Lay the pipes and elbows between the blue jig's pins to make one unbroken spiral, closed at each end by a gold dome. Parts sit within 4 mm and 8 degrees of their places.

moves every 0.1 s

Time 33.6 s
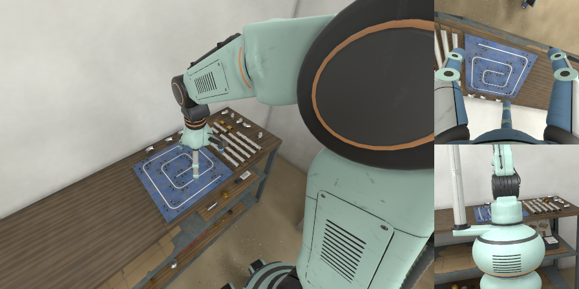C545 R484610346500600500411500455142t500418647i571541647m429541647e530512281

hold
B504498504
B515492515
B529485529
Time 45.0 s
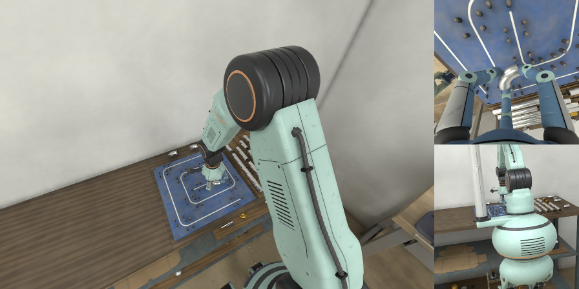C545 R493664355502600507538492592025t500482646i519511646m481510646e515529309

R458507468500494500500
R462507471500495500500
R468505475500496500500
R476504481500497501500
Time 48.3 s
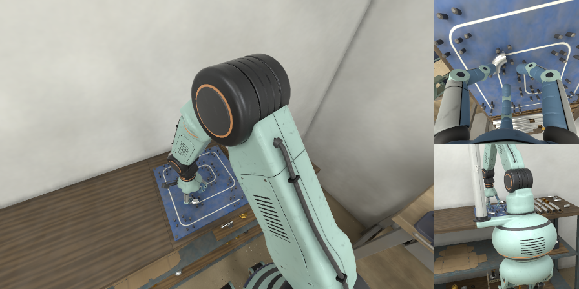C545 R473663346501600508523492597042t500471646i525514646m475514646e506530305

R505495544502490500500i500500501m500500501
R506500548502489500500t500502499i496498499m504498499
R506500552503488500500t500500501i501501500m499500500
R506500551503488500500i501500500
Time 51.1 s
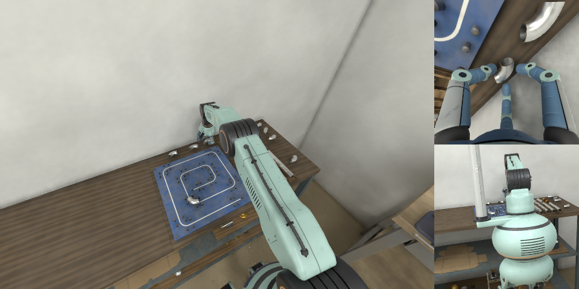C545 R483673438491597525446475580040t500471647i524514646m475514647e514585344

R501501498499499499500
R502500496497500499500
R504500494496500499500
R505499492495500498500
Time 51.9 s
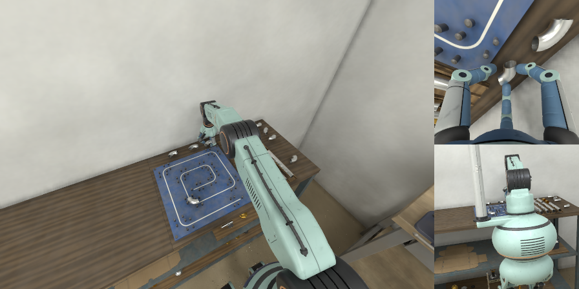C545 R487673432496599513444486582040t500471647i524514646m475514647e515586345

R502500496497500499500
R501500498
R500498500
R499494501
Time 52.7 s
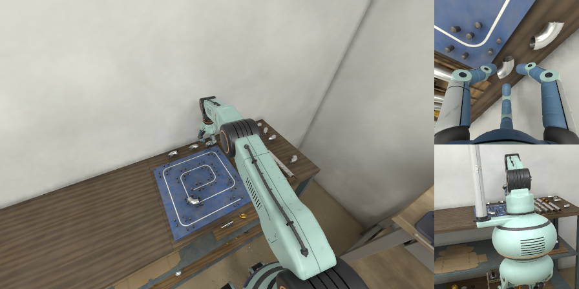C545 R487668431496599511444489582040t500472647i524514646m475514647e515585345

hold
hold
R500493500499506500500t500498500i502502501m498501500
R500487500499512501500
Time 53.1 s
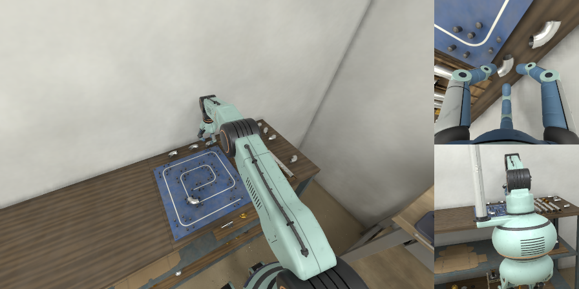C545 R487666431497599510447490584041t500471647i525514646m475514647e515585344

R500491500500517502500i502501500
R500497500500523502500
R500500501499528503500
R500501501499530503500
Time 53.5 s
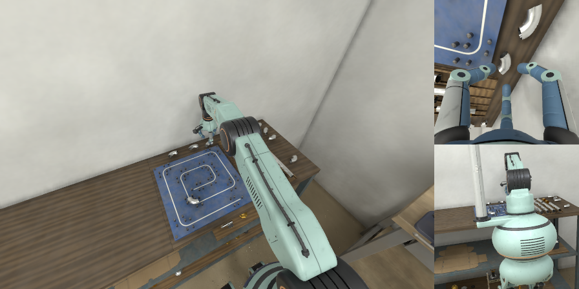C545 R487664432497599511479489597045t500470647i526515647m473515647e515583344

R501501500499531503500
R500502500499530503500
R500505501499528503500
R500509501499524502500
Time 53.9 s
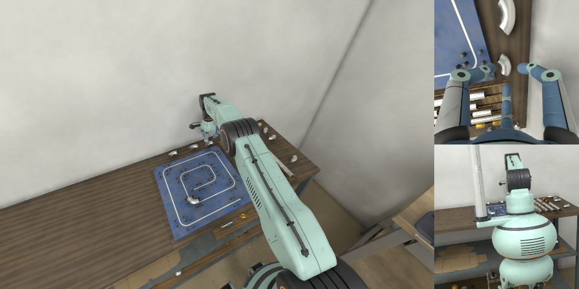C545 R487665432497599510523491597045t500470647i526515647m473515647e515585345

R500509501500518502500
R500507500500512501500
hold
R500501500500501500500
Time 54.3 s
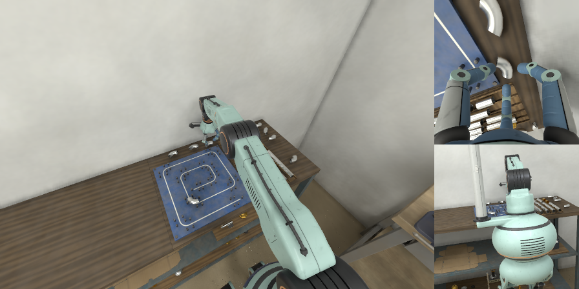C545 R487668432497599510542492591045t500470647i526515647m473515647e515587345

hold
hold
R500506500
R499511500500501500500
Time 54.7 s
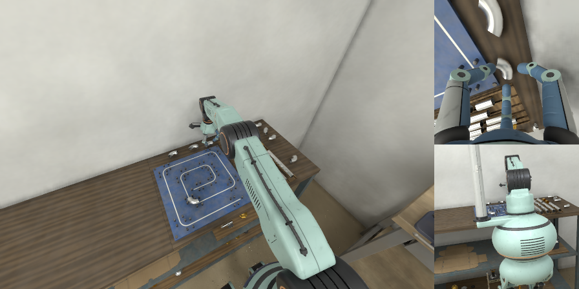C545 R487670432497599510542492590045t500470647i526515647m473515647e515587345

R499514500
R500514500
R500512500
R500509500
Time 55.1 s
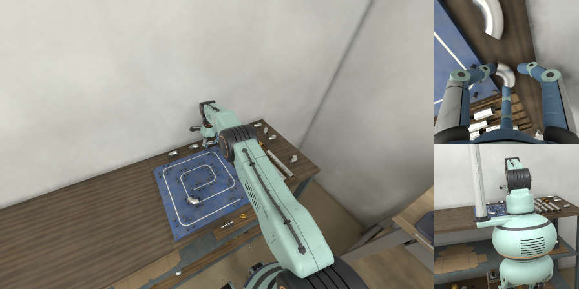C545 R487675432497599511543492590045t500470647i526515647m473515647e514591345

R500505500
R500503500
hold
R500501500
Rt500507500i495497500m506497500
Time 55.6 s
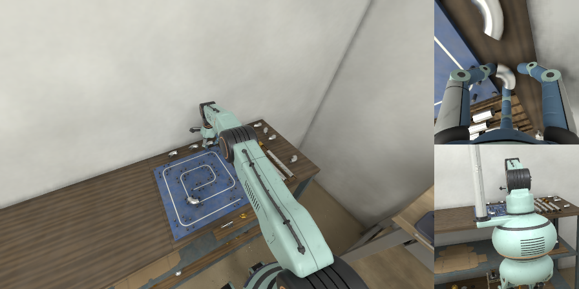C545 R487676432497599511543492590045t500470647i526515647m473515647e514592345

Rt500513500i490494500m511494500
Rt500513500i490494500m511494500
Ri489494500m510494500
Rt500502498i499500498m504497497
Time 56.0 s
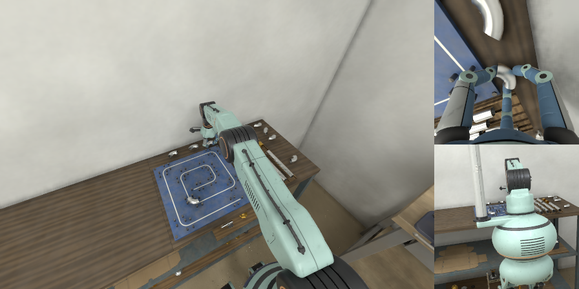C545 R487676432497599511543492590027t500479648i518510647m480513649e514592346

Rt500505496i496498496m508494494
R500502500t500507495i493497494m510493493
Rt500508496i492496496m510493494
Rt500505498i497498499m507494497
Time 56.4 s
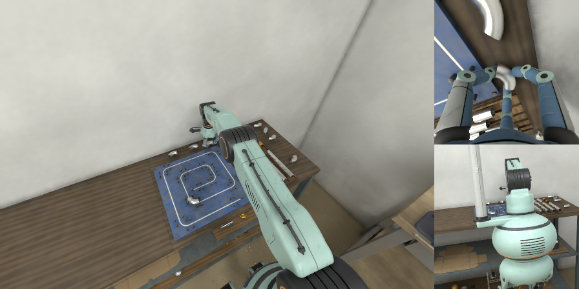C545 R487676432497599511543492590025t500479646i516510644m481512647e514592345

R500501500i497498499
hold
Rt500505498m507494496
Rt500506498i495497498m509494496
Rt500507497i494496497m510493495
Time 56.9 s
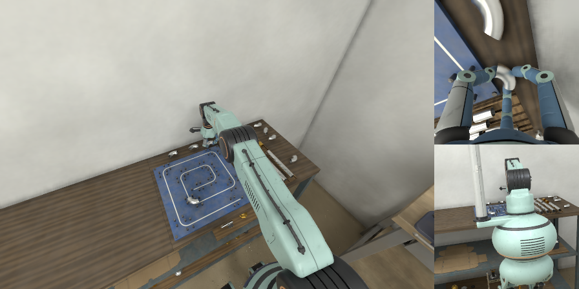C545 R487676432497599511543491590026t500479646i517510645m481512646e514592345

Ri493496497
hold
hold
R500496500
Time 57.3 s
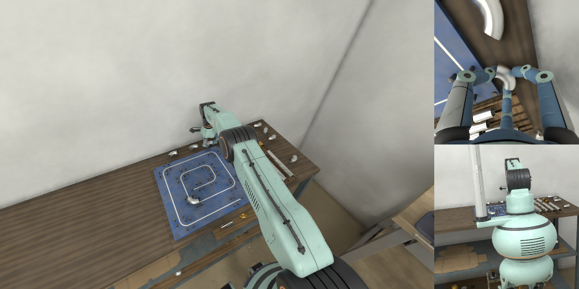C545 R487676432497599511543492590025t500479646i516510645m481512647e514592345

R500489500
R499482498500499501500t500505498i497498499m507495497
R496478494499498500500
R492476486499496499500
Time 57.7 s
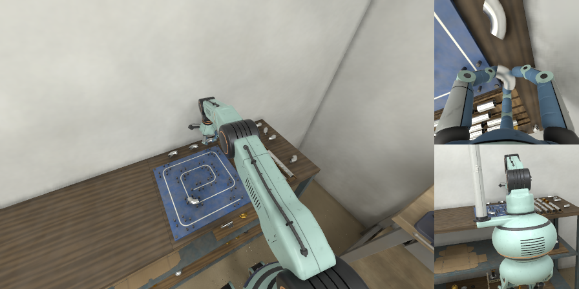C545 R485668430497599510540492591026t500479646i516510645m481512647e514586344

R487476478499493499500
R481480468499489499500
R477489461498487498500
R475495457497486498500
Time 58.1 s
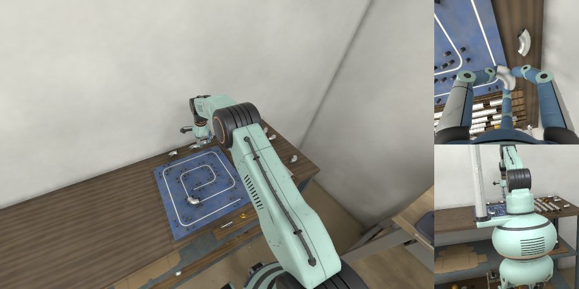C545 R477662415498600508525493597026t500479646i516510645m481512647e510568338

R474499455497485498500i496497498m508495496
R473500455498485498500t500506497i495496497m510494495
R473500456498485499500t500507497i494496497m511493495
R473501455497485499500t500506498i495497498m509494496
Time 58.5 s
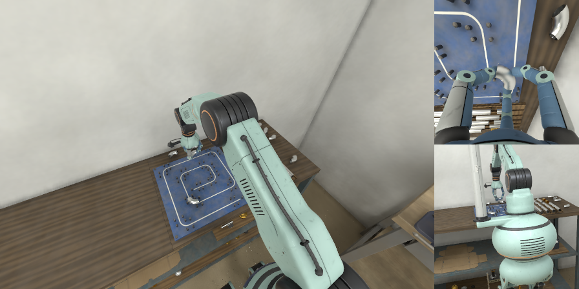C545 R465662395499600505501495600025t500479646i516509644m481512646e504557329

R474504456497485499500t500505498i497498498m507495496
R477507460497486499500i497498499m507495497
R480509465497488499500
R485508474498491500500
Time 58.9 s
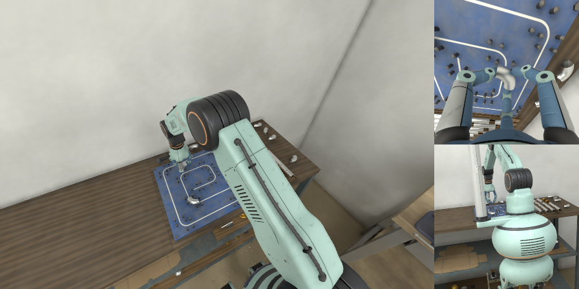C545 R456665379500600501482499598026t500479646i517510645m481512647e499552322

R490505484499495500500
R495503492
R498501498499499500500
R500500500
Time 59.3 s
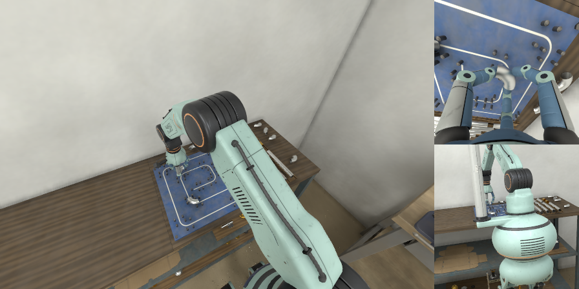C545 R454666376500600500478500598026t500479646i517510645m481512647e497552321

hold
R500500500
R500504500
R500509501
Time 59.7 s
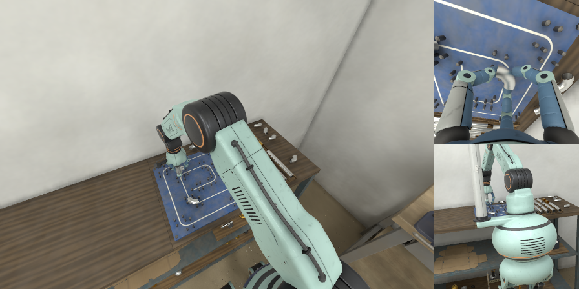C545 R454667376500600500478500598026t500479646i517510645m481512647e497552321

R500512501
R500513500
R500511500
R500508500
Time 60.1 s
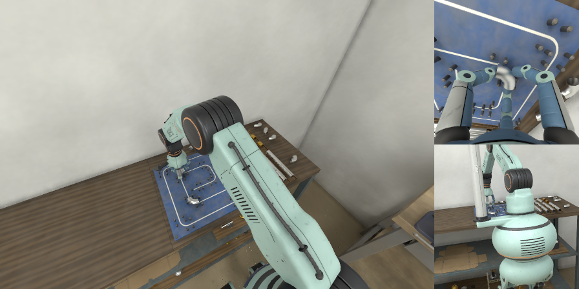C545 R454672376500600500478500598026t500479646i517510645m481512647e496556323

R500506500
R500504499t500503499i498498499m506497498
R500502500t500501500i499499500m502499500
Rt500499500i501501500m499501500
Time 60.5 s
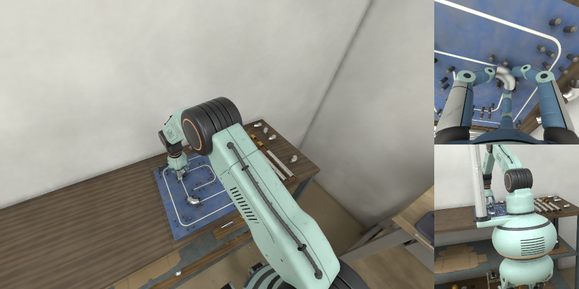C545 R454674376500600500478500598026t500479646i517510645m481512647e495557323

Rt500497500i503502500m497502500
Rt500495500i505503500m495503500
Rt500489500i509505501m491504500
Rt500492500m493503500
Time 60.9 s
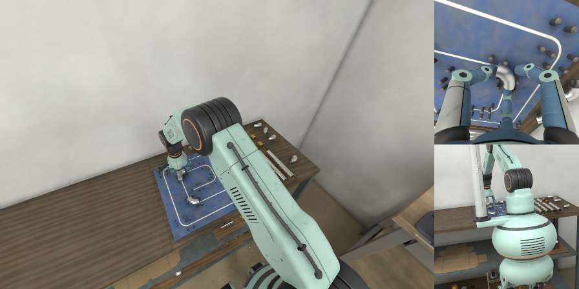C545 R454674376500600500478500598041t500471646i523513645m475516647e495557323

Ri506503501
hold
hold
Rm500499500
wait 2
R500495500
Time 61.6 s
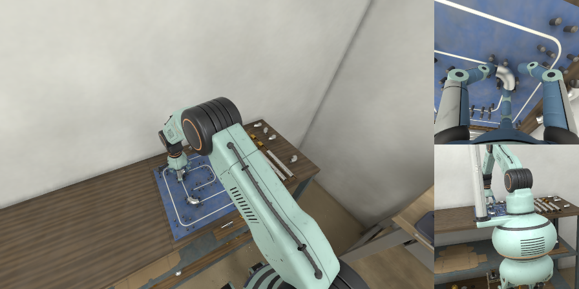C545 R454674376500600500478500598047t500468646i527515646m472516647e495557323

R500489500
R499483502501499500500
R497480505501498501500t500504501i497499501m504498500
R493481514502496502500t500502499i497498499m505497498
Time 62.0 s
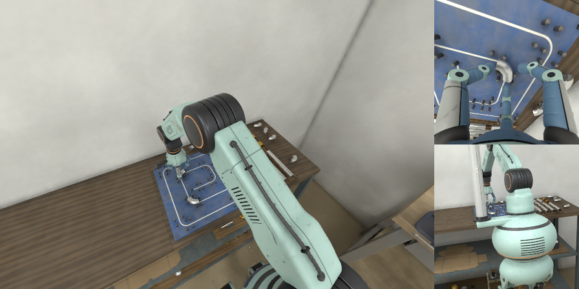C545 R453667377499600501477499597046t500469646i527515646m473516647e497553322

R490484523503494502500t500503500i498499500m503498500
R486490532505491503500t500503499i496498499m504498499
R483496538506489503500t500501501i500500501m500500501
R480499544507488503500t500502500i497498499m503498499
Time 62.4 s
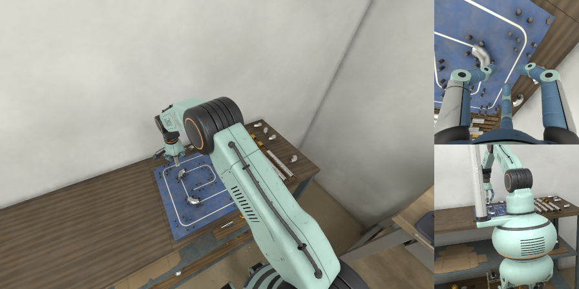C545 R447662390495600507465492593038t500473646i523514646m477513646e496559325

R480501545508488504500t500499501i501500501m499501501
R482507541508489504500
R484512536507490503500
R488513526506492502500
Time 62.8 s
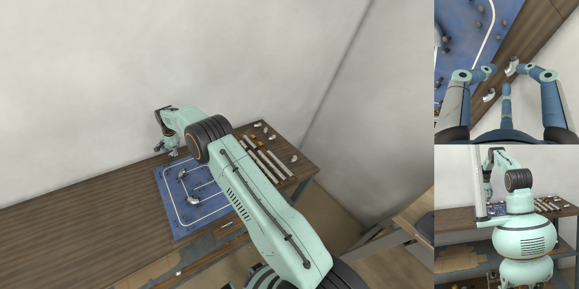C545 R439665408489598515450481585039t500472647i524514647m476514647e493575331

R492511517504495501500
R496506509
hold
hold
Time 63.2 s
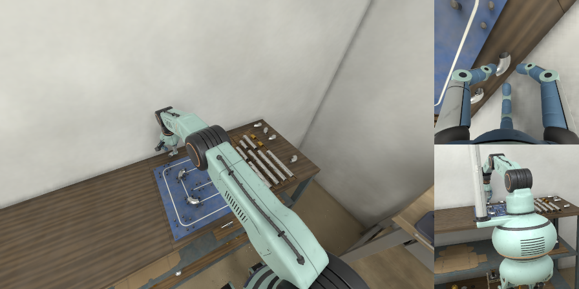C545 R437667413487597518447478582040t500472647i524514647m476514647e492583333

hold
R499505499501498500500
R499510499501497500500
R499512499500497500500
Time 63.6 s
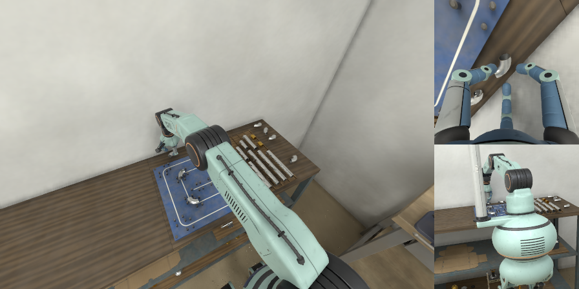C545 R437670413487597519445477580040t500472647i524514647m476514647e492583333

R500511500
R500509500
R500506500
R500503499500500499500
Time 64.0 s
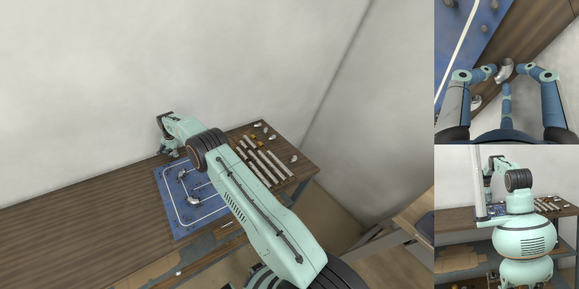C545 R436673413486597518444477579040t500472647i524514647m476514647e492586333

R501501497499500499500
R502501495498500498500
R504500494497500497500
R504499492495500497500
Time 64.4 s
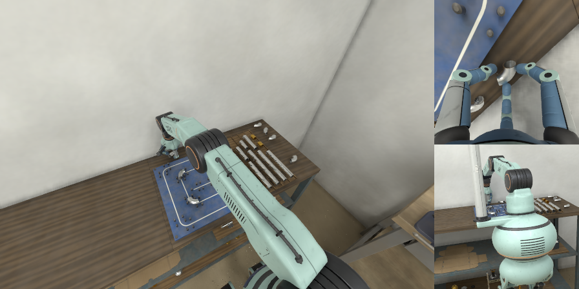C545 R438674411489598516443481580040t500472647i524514647m476514647e492586333

R504499491495500497500
R505500491495500497500
R504499492495500497500
R503499494496500497500
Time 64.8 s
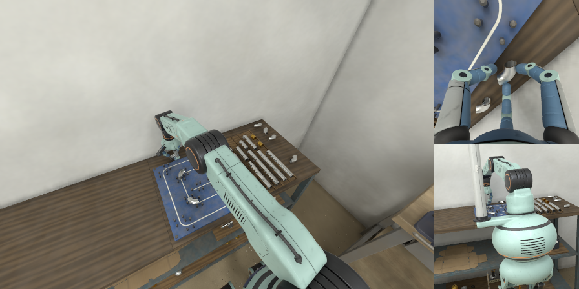C545 R439673407494599508442490581040t500472647i524514647m476514647e491588333

R502500495
R501499498499500499500
R500497500
R499495502
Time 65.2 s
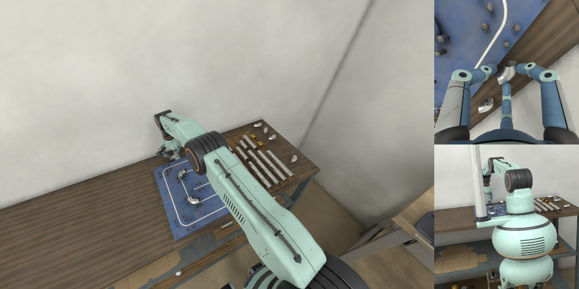C545 R440673405496600506442493581040t500472647i524514647m476514647e491589333

R499490502
R500488501
R500487500
R500492500
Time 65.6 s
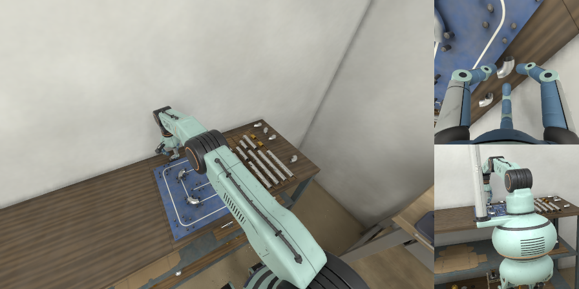C545 R440668406496600506442492581040t500472647i524514647m476514647e491587333

hold
hold
R500500500
R500499500t500497500i503502500m497502500
R500493500500505500500
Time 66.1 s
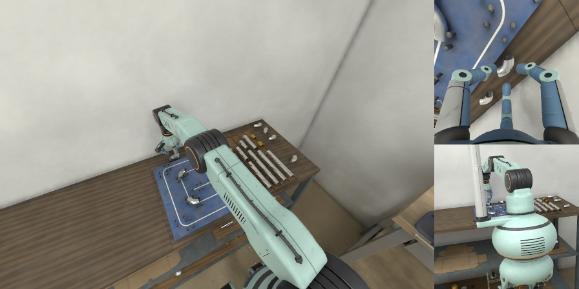C545 R440667406496600506442493581041t500471647i525514647m476514647e491587333

R500488500500511501500t500497500
R500491500499517501500
R500497500499522501500
R500501500499525501500
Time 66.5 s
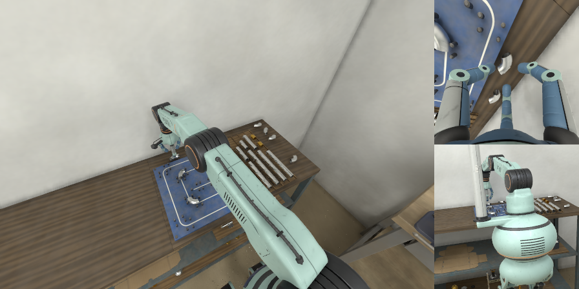C545 R440664406496600506464493593047t500468647i527516647m473516647e491585333

R499500501499528502500
R500500501499530502500
R500500500499529502500
R500501500499529502500
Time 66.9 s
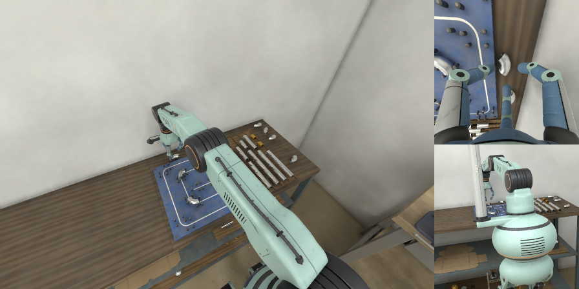C545 R440664406496600506507494600047t500468647i527516647m473516647e491585333

R500503501499529502500
R500506501499527501500
R500509500499523501500
R500509500499517501500
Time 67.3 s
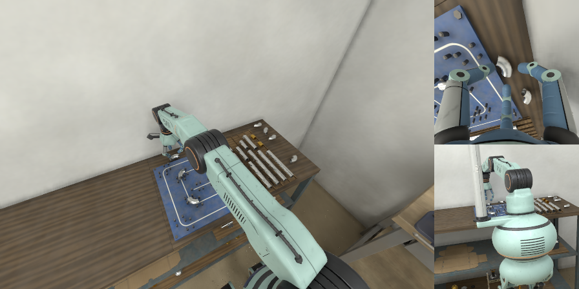C545 R440666406496600506545496589047t500468647i527516647m473516647e491587333

R500506500499510501500
R500502500500505501500
hold
R500500500
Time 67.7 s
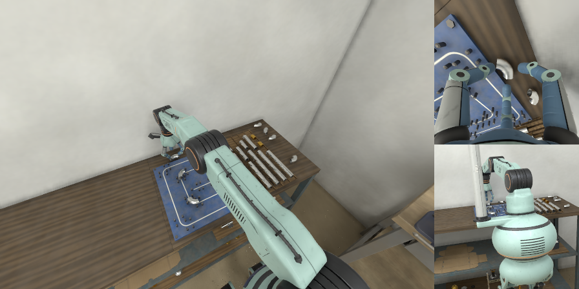C545 R440668406495600506554497584047t500468647i527516647m473516647e491587333

hold
R500501500
R500505500500499499500
R500510500
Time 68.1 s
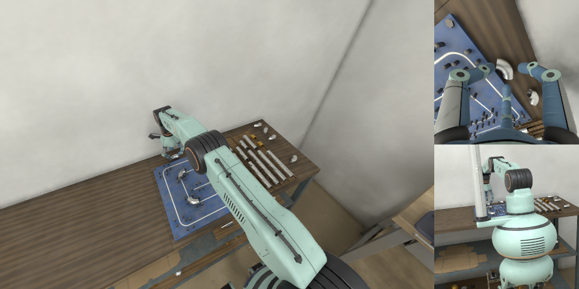C545 R440669406496600506554497584047t500468647i527516647m473516647e491588333

R499514500500499500500
R500514500
R500512500
R500509500
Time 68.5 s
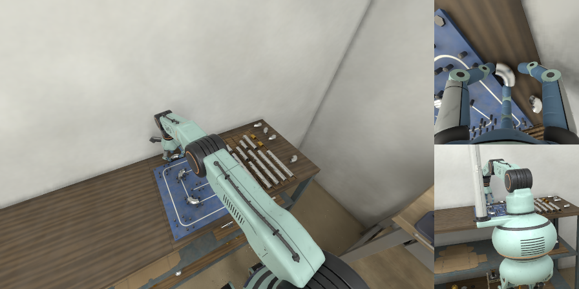C545 R440675406496600506553497585047t500468647i527516647m473516647e491592333

R500506500
R500504500
hold
hold
Rt500507500i494497500m506496500
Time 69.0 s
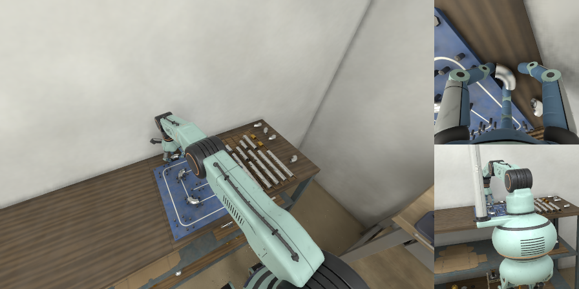C545 R440676406496600506553497585047t500468647i527516647m473516647e491594333

Rt500513500i489494500m511493500
Rt500513500i489494500m511493500
Rt500510499i491495499m508495499
Rt500502498i497498498m504497497
